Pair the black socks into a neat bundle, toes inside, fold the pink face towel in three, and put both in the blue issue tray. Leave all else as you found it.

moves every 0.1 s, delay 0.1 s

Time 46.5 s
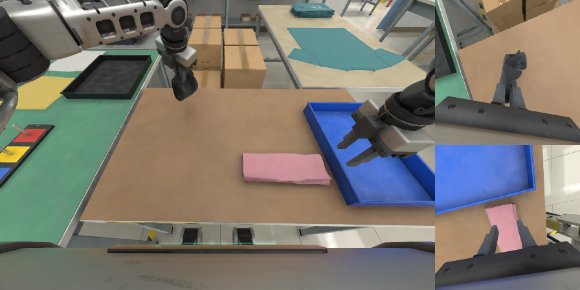C555 R584583297500600500498500400041e633530243 L471576377488594532582528450010e428524307 E500555

L502498527504503499500
L502500515502502500500
hold
hold
hold
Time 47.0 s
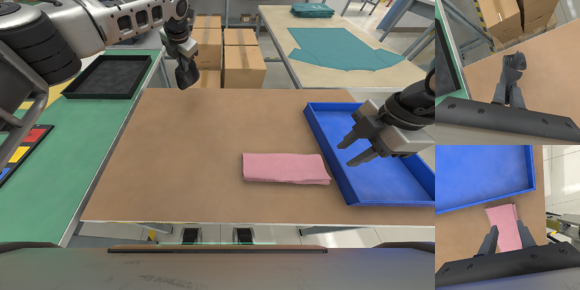C555 R584583297500600500498500400041e633530243 L472575389491592537580529448010e437526308 E500555

hold
hold
hold
hold
B498500497
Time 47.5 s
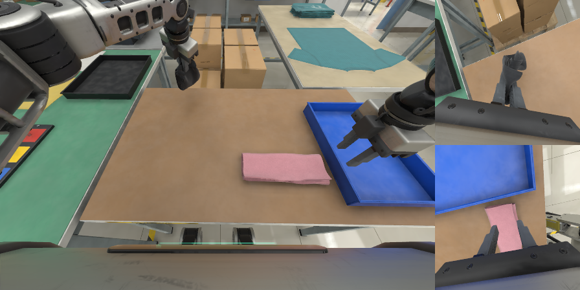C555 R584583297500600500498500400041e633530243 L472575389491592537580529448010e437526308 E500555

B493500488
B485500474
B477501460
R501500498 L502498499 B470501448
B465502438
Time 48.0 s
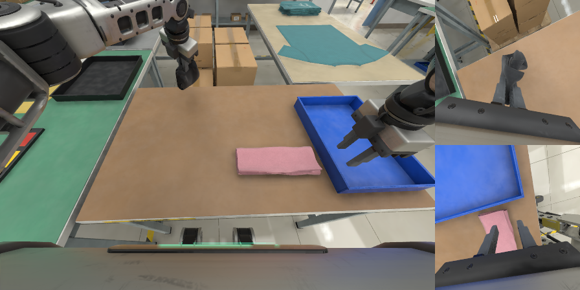C555 R584583297500600500498500400041e633530243 L472575389491592537580529448010e437526308 E500555

R501500499 L502499500 B461503430
B458503425
B457503423
B458503424
L500500500500501500500 B460503428
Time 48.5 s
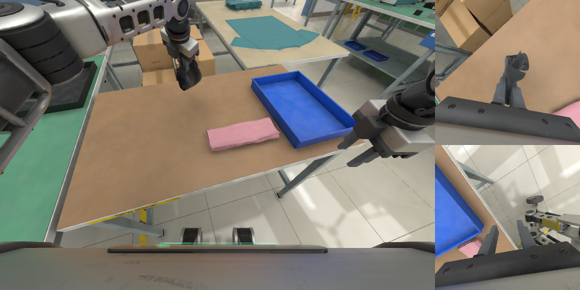C555 R585583297500600500498500400041e633530243 L472575389491592537580529448010e437526309 E500555

B463502434
L499500500 B468502443
B474501453
B481501466
L499501501 B488500479
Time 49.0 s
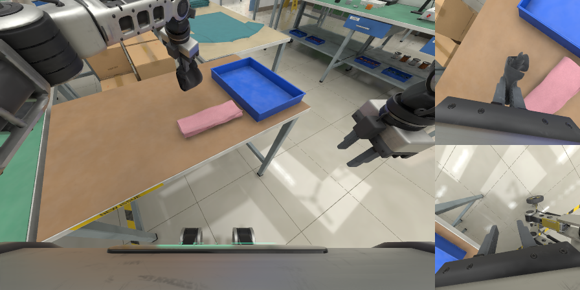C555 R585583297500600500498500400041e633530243 L472575389491592537580529447010e437526309 E500555

R499500501 L498501501 B497500490
R499500502500500500500 L498501500 B510500488
B525500475
R501501501 B539499458
L503501502 B549497444
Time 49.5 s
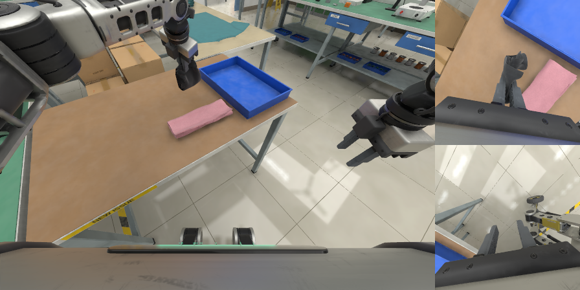C555 R585582297500600501498501400041e633530244 L472575389491592538580529447010e437526309 E500555

B557496435
B561496431
B561496432
B556497437
B547497446
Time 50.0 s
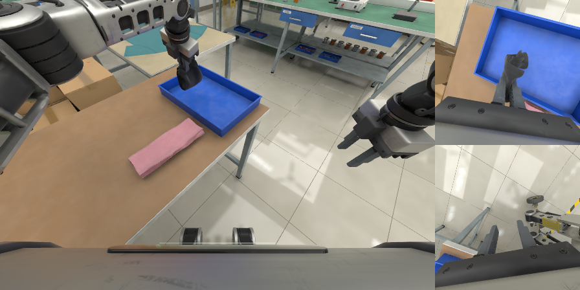C555 R585583297500600500498500400041e633530242 L472575389491592537580529447010e437526308 E500555

B535498459
L499499499 B522499475
hold
R499499500 L497499498
L498499498
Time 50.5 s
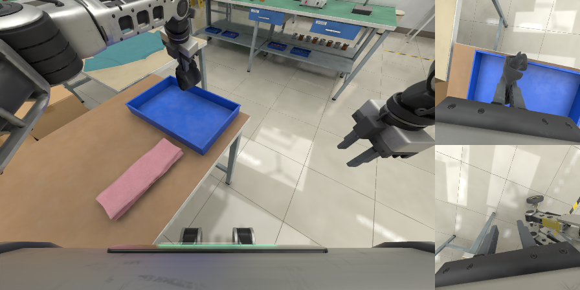C555 R585583297500600500498500400041e632530243 L472575389491592537580529447010e437526308 E500555

hold
L501501501500500500500
hold
hold
L500500500
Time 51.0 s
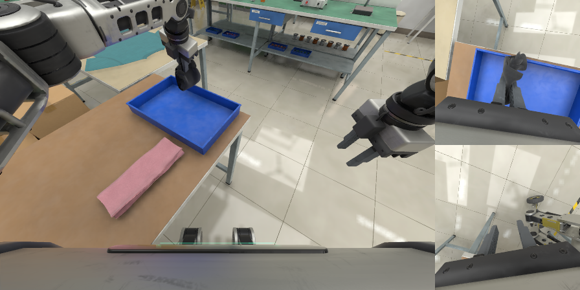C555 R585583297500600500498500400041e633530243 L472575389491592538580529448010e437526308 E500555

hold
hold
hold
hold
hold
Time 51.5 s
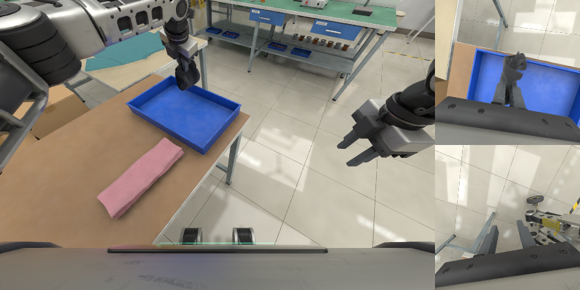C555 R585583297500600500498500400041e633530243 L472575389491592538580529448010e437526308 E500555

hold
L499513499500500500500
L498528498
L499539496500499500500
L503541494
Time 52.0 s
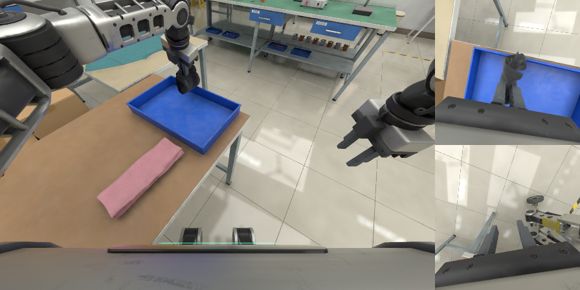C555 R585583297500600500498500400041e633530243 L471581389491592537580529448010e436529308 E500555

L509539490
L515534487
L520529486500500500500e506511500
L522526485e509509501
L522524485
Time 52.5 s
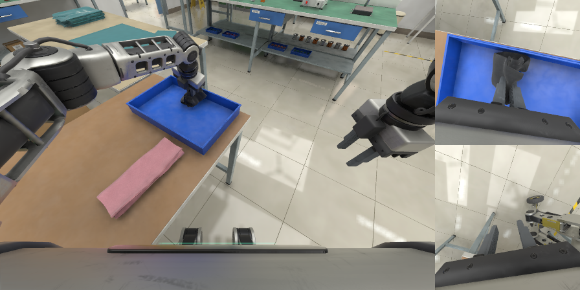C555 R585582297500600500498500400041e633530243 L476598384491592538581529449010e436538308 E500555

L521521486
L518517488
L515512490
L508506494
L503503497
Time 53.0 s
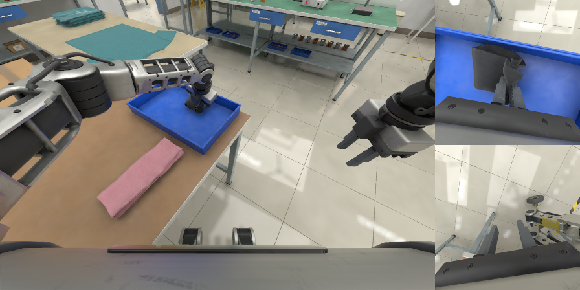C555 R585583297500600500498500400041e633530243 L487610377490592538581529449010e441543308 E500555

hold
hold
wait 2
L503500498499500500516
L506498495499500500533
L509497494
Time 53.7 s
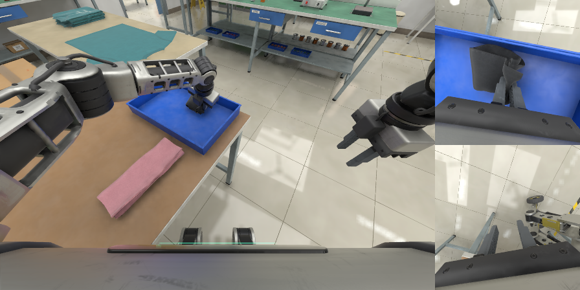C555 R585583297500600500498500400041e633530243 L489610376490592538581529449024e441543308 E500555

L508496495500500500521
L508497495
R497500501 L508495494
R483501503500502501500 L510486491
R466502506500504502500 L510474488500499499500
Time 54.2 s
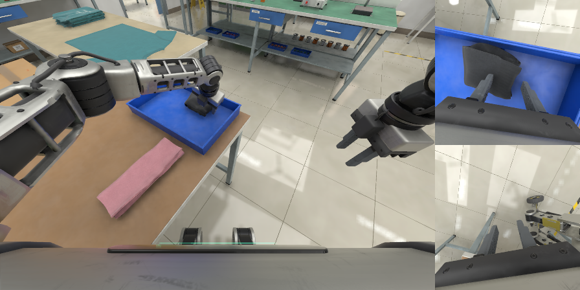C555 R584583297500600500498500400041e633530244 L492608373490592537581529449060e443542308 E500555

R450503509500506503500 L501460484499495496500e484477501
R440504511501508504503 L489455479497490492500e470475498
R436504511501508504500 L475468466495484489500e454485492
R436504511500508504503 L465487453493480486497e440496484
R436504512500508505500 L460499447492478485500
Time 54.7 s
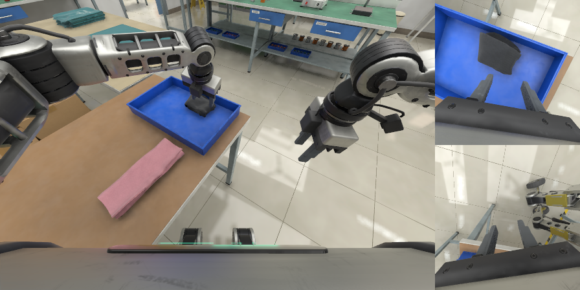C555 R558585302495600501486500401044e625528268 L490591362495594533590519460060e430534307 E500555

R436504512500508505500e458499551 L459500446491477486500
R436503512500508505500 L460500445491477487500
R436504512500508504500 L460501445490477488500
R436504512500508504500 L459502445489476488500
R436504512500508505504 L460501445488476489497
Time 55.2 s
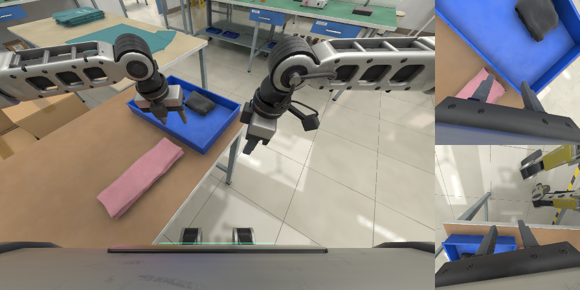C555 R521586309487599502471498404045e602528295 L467589331509598519599490503057e399535292 E500555

R436504512500508505500 L460501444488477489500
R436504513500508505500 L460501444488477490500
R436503513500508505500 L460501445487477491500
R436504512500508505500e445504510 L460501446486477492500
R437507513500508505500 L460503446485477492500
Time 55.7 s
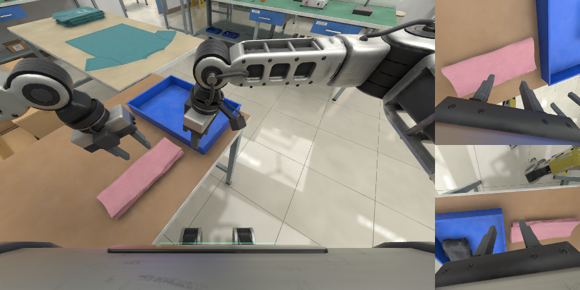C555 R487588315479598503458494410049e573531308 L446590302522597505586478546054e377535260 E500555

R440511513499508504503 L462507447485477492497
R450519511499508504500 L468516455486479494500
R462526509500507504500 L476524466487482495500e502493459
R476527507500505503500 L484525478490486497500
R487522505500503502500 L490521487493491498500
